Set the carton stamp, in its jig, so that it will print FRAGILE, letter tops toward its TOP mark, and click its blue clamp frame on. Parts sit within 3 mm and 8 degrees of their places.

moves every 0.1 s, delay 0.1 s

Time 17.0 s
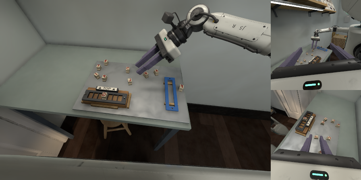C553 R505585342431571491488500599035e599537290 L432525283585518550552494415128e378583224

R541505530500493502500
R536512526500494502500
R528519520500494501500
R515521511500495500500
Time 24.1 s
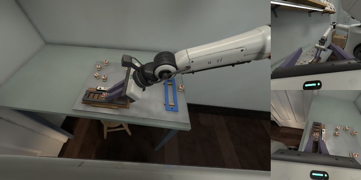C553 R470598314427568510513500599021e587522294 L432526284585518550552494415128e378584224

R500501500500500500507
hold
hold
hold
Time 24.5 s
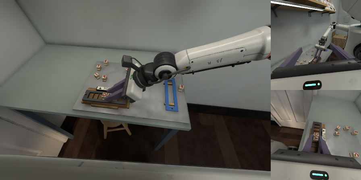C553 R470598314427568509513500599028e587522294 L432526284585518550552494415128e378584224

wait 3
R500488501500502500500
R501478501500505500500
R503479503500510500500e501478494
R505484504499514500500e505490495
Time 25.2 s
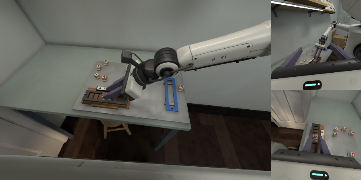C553 R471593315427568512516500599028e587517293 L432526284585518550552494415128e378584224

R507488508499517500500
R510491511500519500500
R512494513500519500500
R513496514500518500503
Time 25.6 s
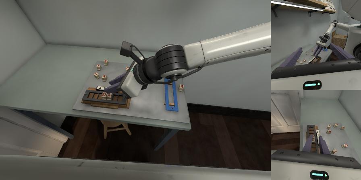C553 R474587318433568529540500592028e590517292 L432525284585518550552494415128e378583224

R513498513500518500500
R513499513500519500500e497507503
R512500513500518500500e493504504
R513500513500518500500e492503504
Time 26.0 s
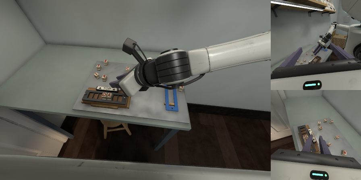C553 R480586324443568547564500577031e591521293 L432525284585518550552494415128e378583224

R513500512500518500500e490504505
R513500512501518500500e488502505
R513500513501519500500
R514500512500519500503
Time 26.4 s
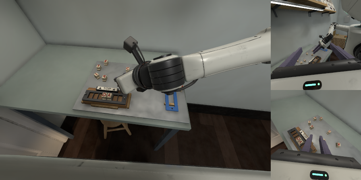C553 R485585329458567561582500557031e587523295 L432525284585518550552494415128e378583224

R514500512500518500500
R514500512500518500500
R513500512500518500500
R513501512500518499500
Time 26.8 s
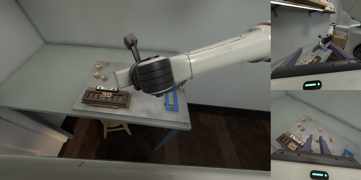C553 R492585335476567570595501532031e580524297 L432525284585518550552494415128e378583224

R514501512500518499500e480497504
R513500512500518500500e483499504
R514499512500518500500e482501503
R514501511500518500500
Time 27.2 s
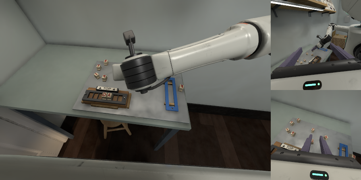C553 R498586340496568574600500505034e573524299 L432525284585518550552494415128e378584224

R514500512500518500500
R513500512500518500500
R513500511500518499500
R513501511500518499500
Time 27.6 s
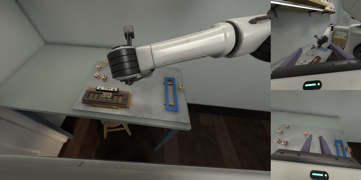C553 R504586345517568572597501477034e566525300 L432525284585518550552494415128e378584224

R513502511500518500500
R513503511500518500500e484499500
R513504511501518500500e481493499
R513505511501518500500e481492498
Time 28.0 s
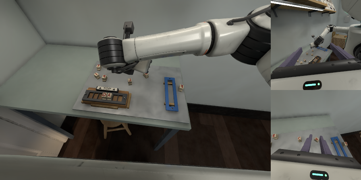C553 R510587350536568564587500451034e559527300 L432525284585518550552494415128e378583224

R512507509500518500500e480496498
R510509508500518500500
R506512504500517500500
R503514501500515500500
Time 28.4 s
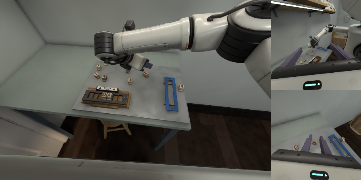C553 R515590354553568551570500428034e549526300 L432525284585518550552494415128e378583224

R501512500500512500500
R500510500500508500500
R500507500501504500500
R500505499
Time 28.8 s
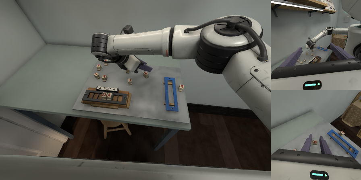C553 R516595355562568540555499416034e541532299 L432525284585518550552494415128e378584224

R500502500
R500501501500500500500
hold
hold
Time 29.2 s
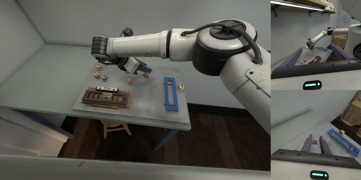C553 R516596355562567540554500416034e541533299 L432525284585518550552494415128e378584224

hold
R500505500
R500511500
R500515500
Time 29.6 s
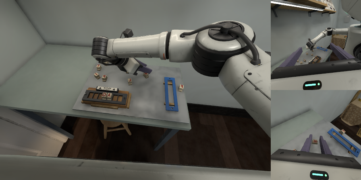C553 R516598355562567540554500416034e540533299 L432525284585518550552494415128e378584224

R500515500
R500512500
R500508500
hold
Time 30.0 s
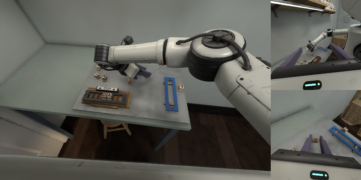C553 R516604355562567540554500416034e540537299 L432525284585518550552494415128e378584224

R499501500
hold
hold
R500499500500499500466
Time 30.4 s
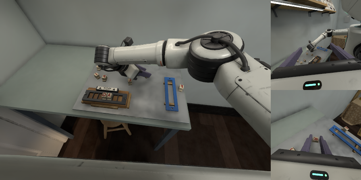C553 R516604355562567540554500416034e539537298 L432525284585518550552494415128e378584224

hold
hold
hold
hold
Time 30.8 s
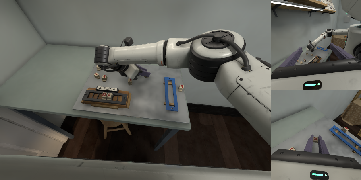C553 R516604355562567540555500416021e540537299 L432525284585518550552494415128e378584224

hold
R500499500
R500489500
R500478500500499500500
R500474500500493500500
R499476500500487499500
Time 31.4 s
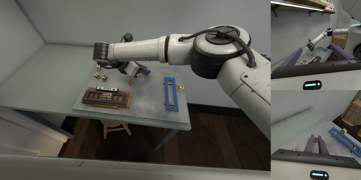C553 R515599355561567541555500417021e541534299 L432525284585518550552494415128e378584224

R497479498500483499500
R496482497500482499500
R495485496500482499500
R493487494500482498500
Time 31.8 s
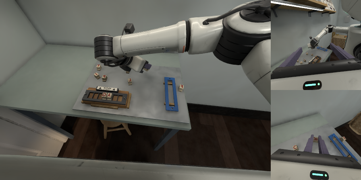C553 R514590354550567555574500433021e551525300 L432525284585518550552494415128e378584224

R491489492500482499500
R490491491500482499500
R490493490500482499500
R489495489501482499500
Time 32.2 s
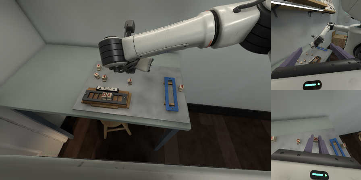C553 R511585351534566567590499456021e559519299 L432525284585518550552494415128e378584224

R488497488501482499500
R488498488501482499500
R488499488500482499500e514491496
R488500488500482500500
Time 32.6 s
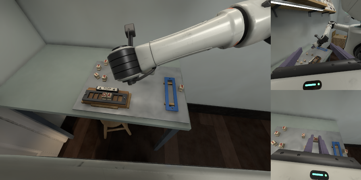C553 R505583345515564575598498482021e566516298 L432525284585518550552494415128e378584224

R488500488501482500500
R488500488501482499500
R487500488501482499500
R487500487501481500500
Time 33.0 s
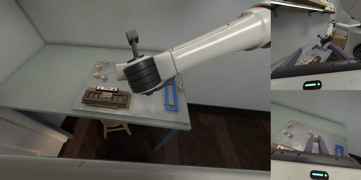C553 R500583340494563578599497510021e573514297 L432525283585518550552494415128e378583224

R488500487501481500500
R488500488500482500500e519497494
R488500488500482500500e519497493
R488500487501481500500e520500493
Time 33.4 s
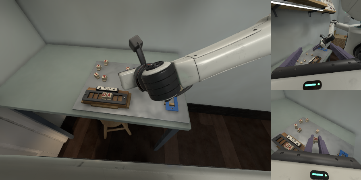C553 R494583334473562574593496537021e582514294 L432525283585518550552494415128e378584224

R488500487501481500500e519501493
R488500487501482500500e518500493
R488500486501482501500e516500492
R488500486501481501500
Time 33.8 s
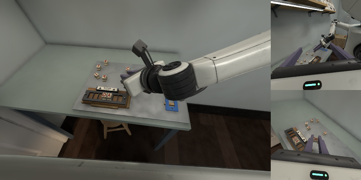C553 R489583329454561564578495562021e590513291 L432525283585518550552494415128e378584224

R489500487501481500500
R489501487501482500500
R488502487500482501500
R489503487500482501500e506500497
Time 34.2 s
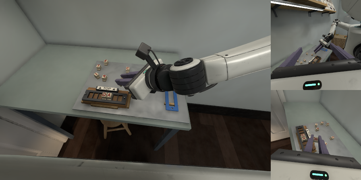C553 R484583323437560550558494581021e595513288 L432525284585518550552494415128e378583224

R489504487501481500500e504503499
R489506487501481500500
R490507489500483501500
R492508491500485501500
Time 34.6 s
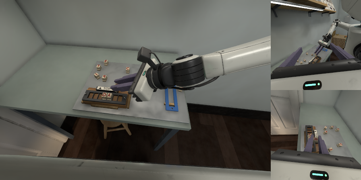C553 R478585317425559530533493594021e596513287 L432525283585518550552494415128e378584224

R495509493501488501500
R497508496501491500500
R499506498500495500500
R500504499
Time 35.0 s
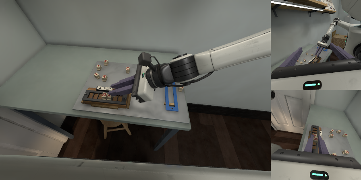C553 R476589314420558516515493599021e591508289 L432525284585518550552494415128e378584224

R500503500
hold
hold
hold
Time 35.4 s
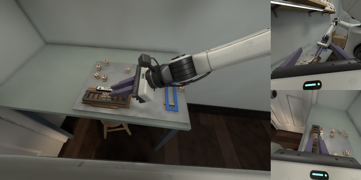C553 R476590314420558515513493599021e591509289 L432525284585518550552494415128e378584224

hold
R500506500
R500512500
R500512500
R500509499
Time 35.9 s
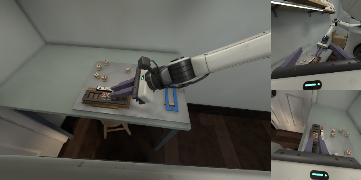C553 R476592314420558515513493599021e591512290 L432525284585518550552494415128e378584224

R500505498
R500503498
R501503498499500499500
R502504498498500498500
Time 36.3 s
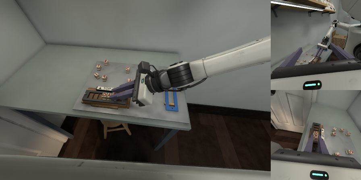C553 R476595313420557515513492599021e592516291 L432525284585518550552494415128e378584224

R500503500497500496500
R499504500495500494500
R498504501495500493500
R498504501496500494500
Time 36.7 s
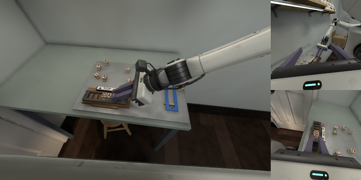C553 R476596313423562512513497599021e585508291 L432525284585518550552494415128e378584224

R499502501498500496500
hold
hold
R500501501500500500510
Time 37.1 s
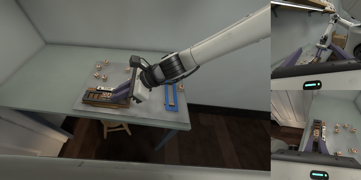C553 R476597314427568509513500599021e576499290 L432525284585518550552494415128e378584224

R500501501500500500507
hold
hold
hold
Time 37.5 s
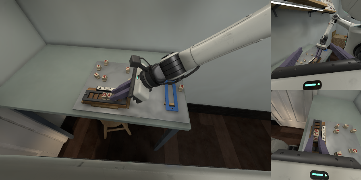C553 R476597314427567509513500599024e576499290 L432525284585518550552494415128e378584224

hold
hold
hold
R500489500500503499500
R500478500500506498500
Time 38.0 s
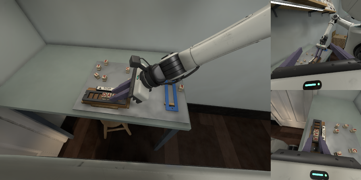C553 R476597314427568510513500599028e576500290 L432525283585518550552494415128e378584224

R502477501499510497500
R506483503499514495500
R510489504498517494500e501485488
R513492504498518494500e501488490
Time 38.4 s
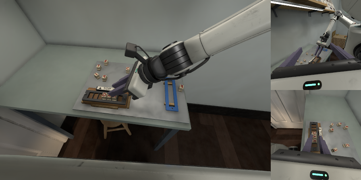C553 R477588315434572521531500595028e575490284 L432525284585518550552494415128e378584224

R514495505498517495500e499489492
R514497505498517495503e496490493
R515499505497517495500e494490493
R515499505497518496500e492489493
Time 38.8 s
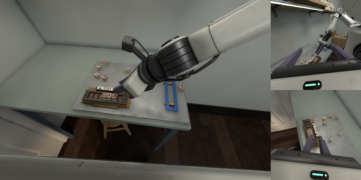C553 R484586317447578535555500584028e575485281 L432525284585518550552494415128e378583224

R516500505496518496500e490490493
R516500505496517496500e489490493
R516501505496517496500
R516501505496518496500
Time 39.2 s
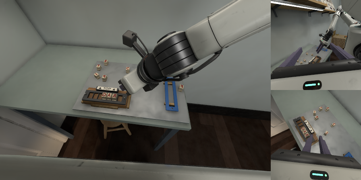C553 R491586319463583542575500566028e571481278 L432525284585518550552494415128e378584224

R516501505496518497500
R516500505496517497500
R516500505495517497500e492495496
R516501505495518498500
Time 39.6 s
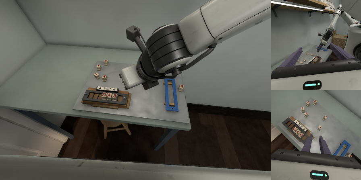C553 R498586321478587545590500543031e568479276 L432525284585518550552494415128e378584224

R517501505496518498500
R517500504495517498500
R517500504495517499500
R517501504495518499500
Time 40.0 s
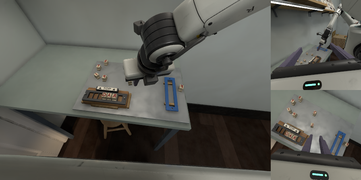C553 R505586323492591542598500518031e566478276 L432525284585518550552494415128e378584224

R517501505496518499500
R517501504496518500503
R517501504495518500500
R517500504495517500500
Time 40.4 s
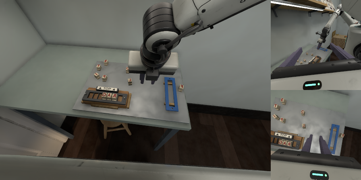C553 R513587325503593536599500490033e566479276 L432525284585518550552494415128e378584224

R517500504496517501500
R517500504496518501500
R517500504496518501500
R517501503496518501500e511508506
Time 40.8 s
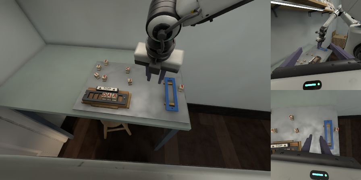C553 R520587326511596527593500464034e568480278 L432525284585518550552494415128e378584224

R517501503497518502500e516512508
R517500504497517502500e519514508
R517500503497517502500e516511505
R517501503497518502500e515510504
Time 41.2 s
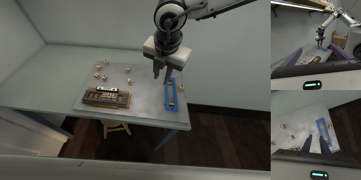C553 R528587328514597519580500440034e574485281 L432525283585518550552494415128e378584224

R517501503497518502500e517512504
R517500503497518503500e516510503
R517500502498518503500e518511502
R517501502498518503500e518512501
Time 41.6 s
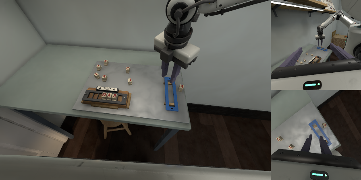C553 R536587329514598511560500420034e581490282 L432525283585518550552494415128e378584224

R517501503498518503500e514508499
R516500503498518503500e515509499
R516501502499518503500e517512500
R516502502499518503500e516509498
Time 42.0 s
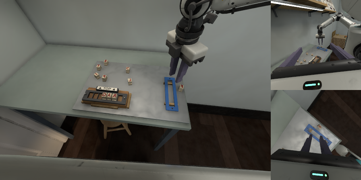C553 R543587330511599504536500407034e589494282 L432525284585518550552494415128e378583224

R516503502499517503500
R516503502499517503500
R515504502500518503500e515511497
R514506502500518503500e517514497
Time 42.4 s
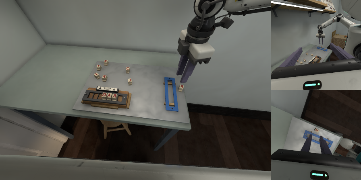C553 R550589331507600501509500400034e595497281 L432525284585518550552494415128e378584224

R513509502500518503500
R511510501500518502500
R506513500500517502500
R502514499501515502500
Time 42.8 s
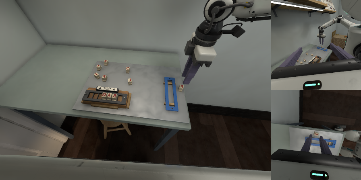C553 R555593331503600499481500402034e601502279 L432525284585518550552494415128e378584224

R501512499501512502500
R500508499500509501500
R500506500500504501500
R500504500
